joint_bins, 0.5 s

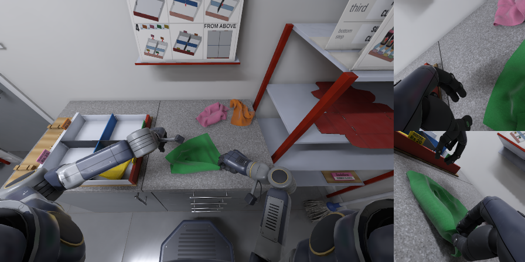R joints 45 -19 -23 119 48 -81 -71, 369 -109 53, 25 28 -93, 63 68 38, 0, tips 16 46 121, 17 57 125, 5 48 122, -10 43 56, -22 41 51. L joints 53 57 -98 117 21 -84 68, 452 150 89, 3 1 -100, -100 -9 -3, 30, tips 15 -24 124, 24 -69 125, 6 -69 125, -10 -40 66, -21 -39 59. Torso joints 651. Base. Head 0 52. Camera 108 1 636, 61 0 -79, 0 -100 0

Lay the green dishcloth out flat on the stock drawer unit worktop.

128 125 133 120 132 131 115 29 124 96 143 131 147 135 129 147 135 128 126 135 128 126 133 128 128 128 128 128 128 128 79 128 128 128 128 128 128 128 128 128 128 128 128 128 128 128 128 128 128 128 128 128
